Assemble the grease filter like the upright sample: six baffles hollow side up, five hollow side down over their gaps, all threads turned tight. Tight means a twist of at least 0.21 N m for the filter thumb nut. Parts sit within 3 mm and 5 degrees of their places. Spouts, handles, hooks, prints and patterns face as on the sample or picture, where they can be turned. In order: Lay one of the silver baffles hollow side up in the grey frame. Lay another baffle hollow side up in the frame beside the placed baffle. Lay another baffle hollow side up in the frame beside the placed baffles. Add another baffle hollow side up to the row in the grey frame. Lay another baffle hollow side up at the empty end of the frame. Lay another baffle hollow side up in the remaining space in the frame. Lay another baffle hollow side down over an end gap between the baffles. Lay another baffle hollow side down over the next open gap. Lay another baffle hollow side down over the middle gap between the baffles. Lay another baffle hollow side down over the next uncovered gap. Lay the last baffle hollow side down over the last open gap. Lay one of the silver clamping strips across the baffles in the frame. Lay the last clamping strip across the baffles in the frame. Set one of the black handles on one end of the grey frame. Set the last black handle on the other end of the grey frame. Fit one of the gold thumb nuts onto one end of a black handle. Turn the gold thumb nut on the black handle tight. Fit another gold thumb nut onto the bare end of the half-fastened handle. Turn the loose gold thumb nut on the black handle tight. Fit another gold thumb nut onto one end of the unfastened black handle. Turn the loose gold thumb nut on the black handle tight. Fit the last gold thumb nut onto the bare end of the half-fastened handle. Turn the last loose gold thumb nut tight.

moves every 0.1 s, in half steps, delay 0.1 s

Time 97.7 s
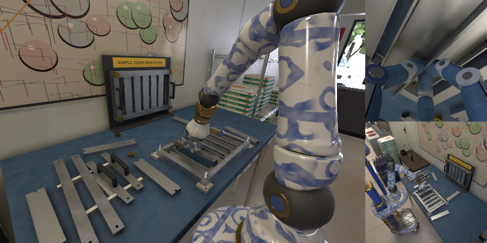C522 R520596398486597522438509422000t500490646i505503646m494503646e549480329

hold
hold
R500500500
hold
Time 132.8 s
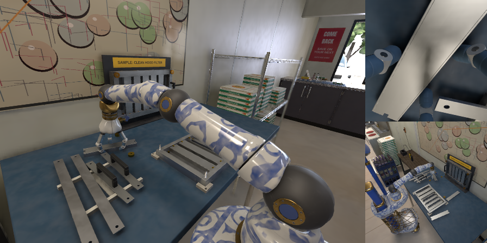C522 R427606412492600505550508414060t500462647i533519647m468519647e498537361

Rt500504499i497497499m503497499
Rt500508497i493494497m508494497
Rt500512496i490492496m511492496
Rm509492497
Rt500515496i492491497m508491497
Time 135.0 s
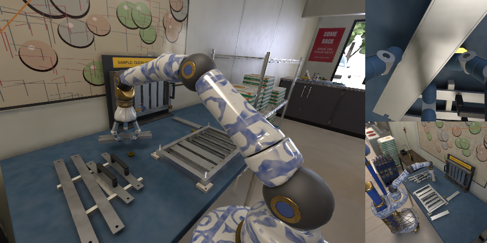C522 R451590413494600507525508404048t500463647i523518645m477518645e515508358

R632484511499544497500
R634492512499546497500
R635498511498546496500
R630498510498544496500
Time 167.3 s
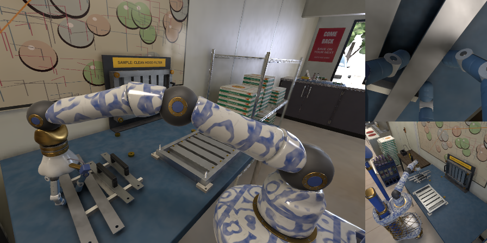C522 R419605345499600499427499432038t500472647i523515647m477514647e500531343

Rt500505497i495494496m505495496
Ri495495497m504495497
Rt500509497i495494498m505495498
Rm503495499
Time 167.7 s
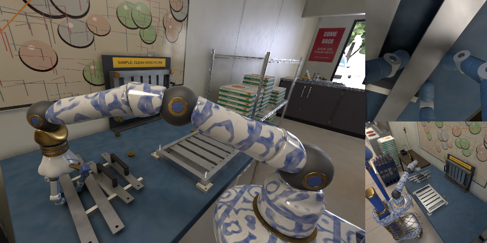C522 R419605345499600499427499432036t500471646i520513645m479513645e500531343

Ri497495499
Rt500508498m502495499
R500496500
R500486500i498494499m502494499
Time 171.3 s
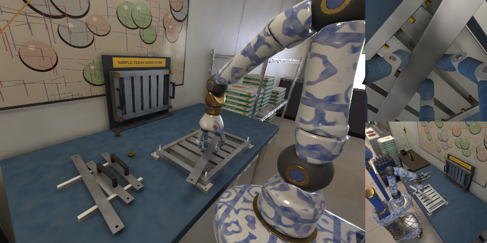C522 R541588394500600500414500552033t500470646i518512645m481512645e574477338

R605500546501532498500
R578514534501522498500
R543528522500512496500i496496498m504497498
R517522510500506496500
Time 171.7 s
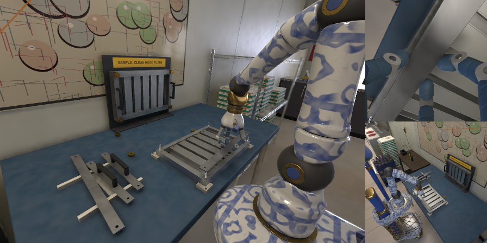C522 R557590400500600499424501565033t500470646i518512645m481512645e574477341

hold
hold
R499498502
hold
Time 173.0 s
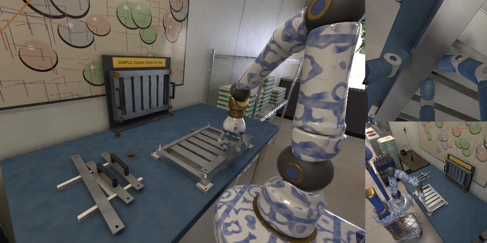C522 R559594402502600499427502568032t500471647i517512644m482512645e573478344

R500498500
hold
Ri500495499
hold
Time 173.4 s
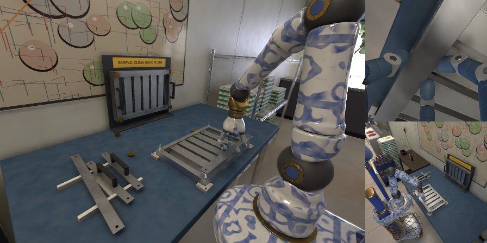C522 R559595402502600499426502568031t500471647i517512644m483512644e573478344

hold
Ri498496499m502497499
hold
hold
R499498497
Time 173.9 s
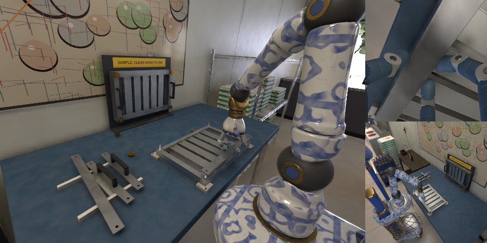C522 R559594402502600499426502568032t500471647i517512644m483513644e573478344

R499500497
R501504498
R500506500
R500504500
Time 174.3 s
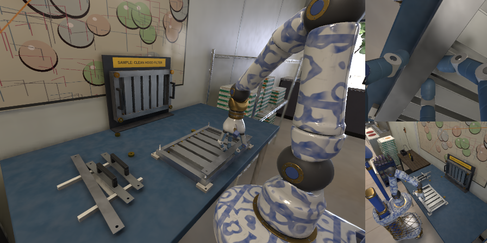C522 R559595401502600499426502568032t500471647i517512644m483513644e573478344

hold
R500500500
hold
Rm501495499
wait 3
R499500502
R499502502
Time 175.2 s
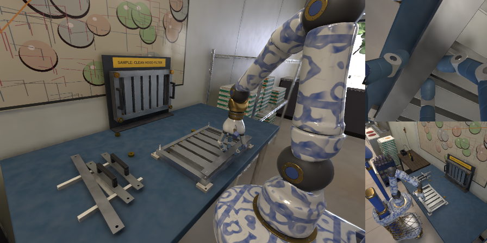C522 R559596401502600499426502568032t500471647i517512644m483513644e572478345

hold
hold
hold
R501508498495500497500
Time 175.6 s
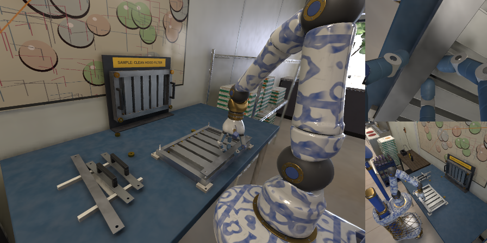C522 R559596402502600499426502568032t500471647i517512644m483513644e572478345

R501516498491498495500
R500518500
R500514500498500499500
R500510500
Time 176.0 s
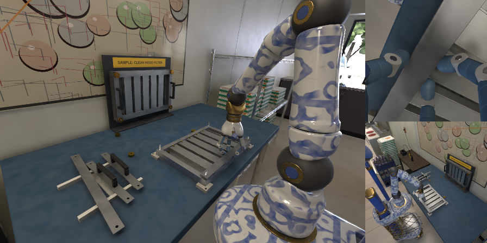C522 R559600401505600495426507567032t500471647i517513644m483513644e570479350

R500506500
R500502500
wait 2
Rt500504498i499498499m501497499
Rt500501500i499500500m501500500
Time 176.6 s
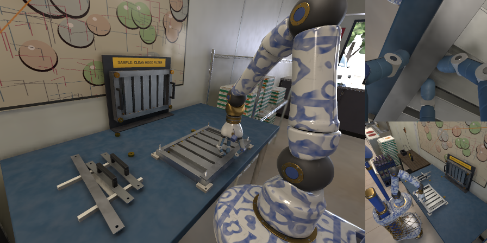C522 R559601401505600495426507567032t500471647i517513644m483513644e569479350

R500496500t500499500i501501500m499501500
Rt500499500i502501500m498501500
R501492498t500498500i503501500m497501500
R500488500t500497500i503501500m497501500
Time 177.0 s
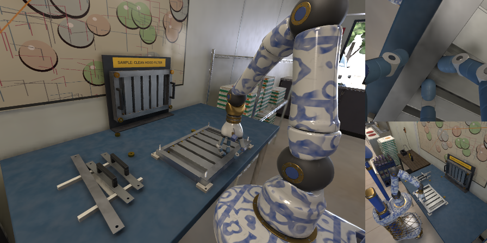C522 R559599401505600495426507567036t500468647i518514644m481514644e570479350

R500480500t500495500i509503501m492503501
R500472500t500500499i507502502m494502502
R495456497500502500500t500497500i510503502m490503502
R481444493500506500500i507503501
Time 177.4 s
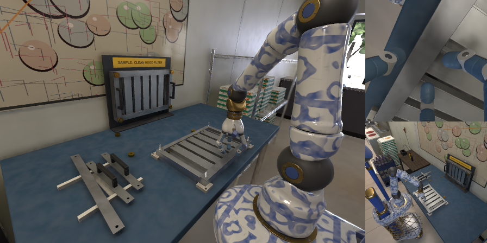C522 R558593401504600495427507568048t500466647i526516646m474517646e572478345

R446450481503520499500t500497500
R411464466507534500500i503501500m497501500
R389482455509540501500
R380494452509544501500
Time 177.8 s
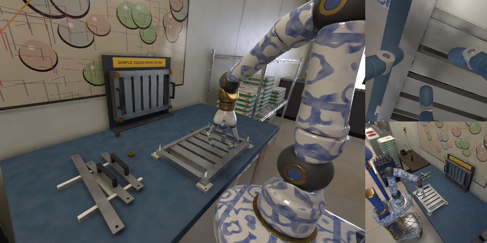C522 R542585395504600499442503582057t500463647i531518646m469518646e573477338

R377500452509546501500
R380502452508544502500
R379502452508544502500
R378502451508544502500
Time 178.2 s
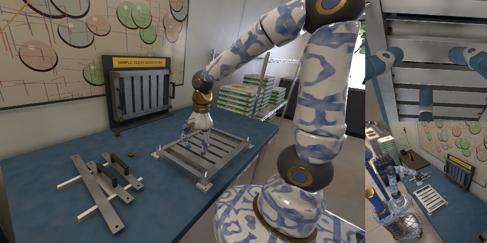C522 R516585385505600504472497596057t500463647i531518646m468518646e566478341

R377502452508544502500
R379502452508544502500
R378502451508546502500
R377502452509546501500
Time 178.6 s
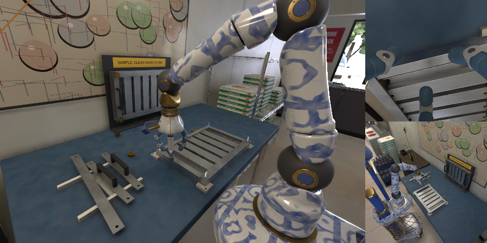C522 R490585375507599508505491599057t500463647i531518646m468518646e550482344

R378502453509544501500
R378504451510544504500
R379504452510544504500
R378502453511544502500
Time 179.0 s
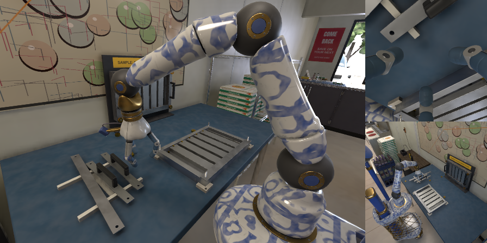C522 R464585365511599512537485591057t500463647i531518646m468518646e531492343

R378502453509544501500
R378508453509544501500
R391526459508540502500
R412546467508532502500
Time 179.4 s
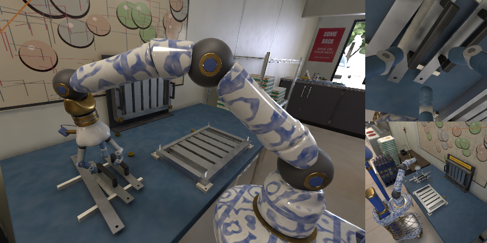C522 R439587356515598514564479574057t500463647i532518646m468518646e509512338

R447556479505520503500
R476556493
R494534499
R497512501500500500500
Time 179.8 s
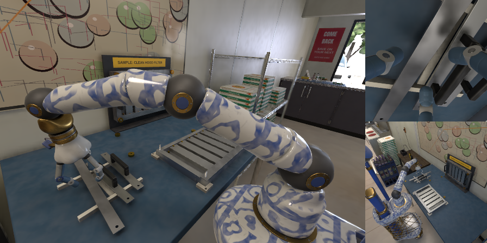C522 R432597353516598515570478568057t500463647i532518646m468518646e502524336

hold
hold
R502500501
hold
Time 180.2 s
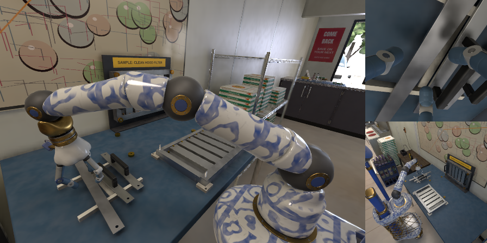C522 R432597353516598515570478567057t500463647i532518646m468518646e502525336

R503508507
R505522515
R507532516
R504534509
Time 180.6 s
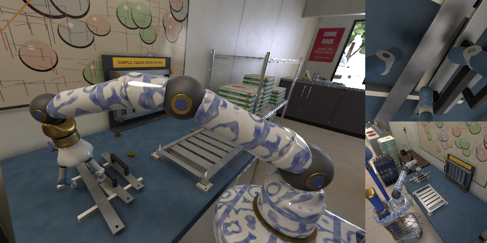C522 R433601356516598515570478567057t500463647i532518646m468518646e502525337

R500524500498500503500
R496510495492500509500
R493498493487500513500
R491496492486500515500
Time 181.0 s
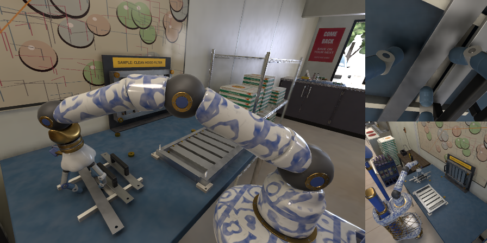C522 R432604355511599510571485568058t500463647i532519646m468519646e503523338

R491496492486500515500
R492494490485500517500
R494496494488500512500
R497498498494500506500
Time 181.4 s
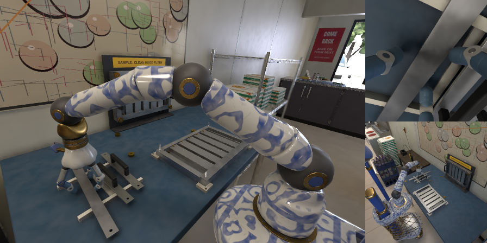C522 R430604353500600501572499569058t500463647i532519646m468519646e506518341

R498500499
hold
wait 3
R502500501
hold
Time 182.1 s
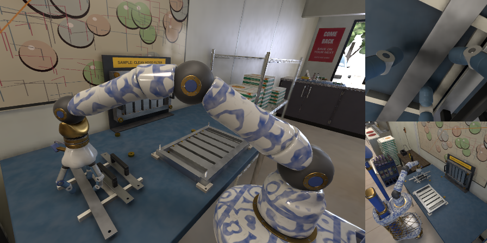C522 R430604353500600500572500569058t500463647i532519646m468518646e507517342

hold
R500500500
hold
R502500501
R504502505
R505504508501502498500
R504506505
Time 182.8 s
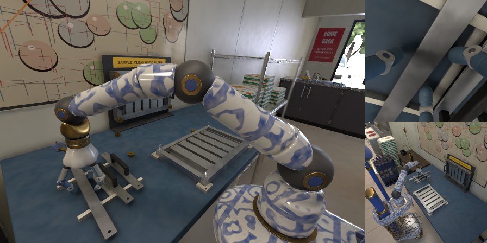C522 R431604354500600500573500569058t500463647i532519646m468518646e507517342

R503508502t500503500i498499500m502499500
R502506501t500508500i493496500m507496500
Rt500512500i490494500m510494500
Rt500512500i490494500m510494500
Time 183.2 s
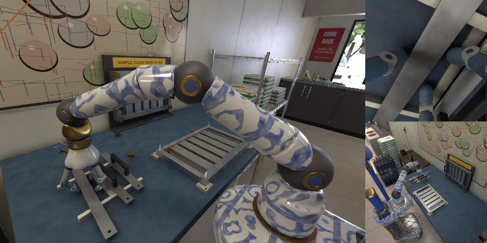C522 R431606354500600501573499568045t500470647i526515646m473515647e507517342

R500500500t500501500i499499500m501499500
Rt500502498i498498498m502498498
Rt500506496i495495496m506495496
hold
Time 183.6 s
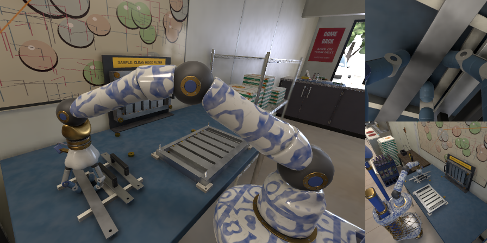C522 R431606354500600501573499569039t500472646i523514645m477514646e507518342

Rt500509498i494494498m506494498
Ri496495499m504494499
Rt500509498
Ri497494499m502494499
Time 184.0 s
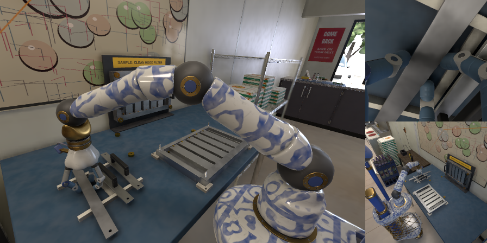C522 R431606354500600501573499569036t500472647i521514645m479514646e507517342

R500498500
R500486500
R500476500
R500470500
R502470501t500508497i498494498m502494498
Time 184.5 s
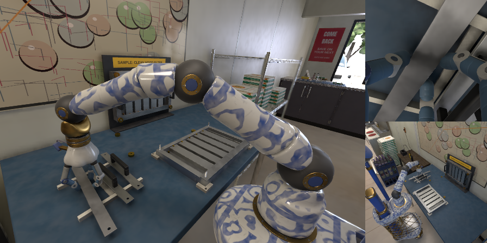C522 R431602354500600501573499569036t500472647i521513646m479513646e507516342

R502482501
hold
Rt500509497i499494499
hold
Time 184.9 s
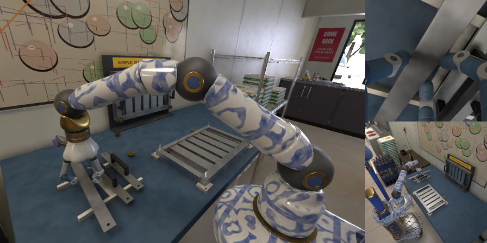C522 R431600354500600501573499569036t500471647i521513645m479513645e508515342

R501494498m501494499
R502470501
R509442508500504500500
R529422530500514500500e534456517
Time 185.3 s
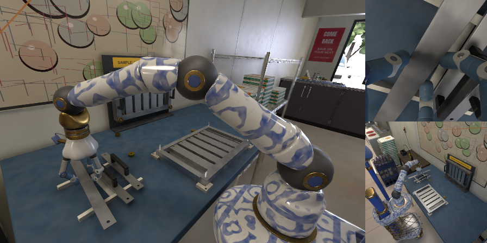C522 R432594355500600501574499568036t500471647i521513646m479513646e509513342

R552420553500526500500e550442522
R573444576500536500500e561438523
R586474586500544500500
R592492592500546500500
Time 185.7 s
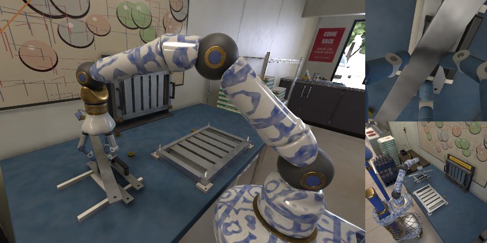C522 R448582371500600501590500543036t500471647i521513646m478513646e522500347

R594496595500546500500
R592498594500546500500
R590498593500546500500
R592498592500546500500
